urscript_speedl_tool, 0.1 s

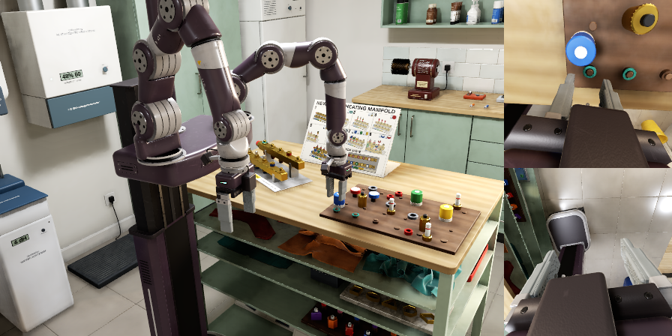R -61 490 929, 0 100 0, -49 0 -87, 94. L 258 681 1415, 0 100 0, 70 0 -72, 40. Base. Camera 759, -2 37 93, 100 6 0

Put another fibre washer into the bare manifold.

speedl(in_tool([-0.005, -0.001, -0.002, 0.00, 0.00, 0.00]), a=5) # right
rq_move(0) # right
speedl(in_tool([0.000, 0.000, 0.000, 0.00, 0.00, 0.00]), a=5) # left
rq_move(147) # left
set_base([0.000, 0.000, 0.00])
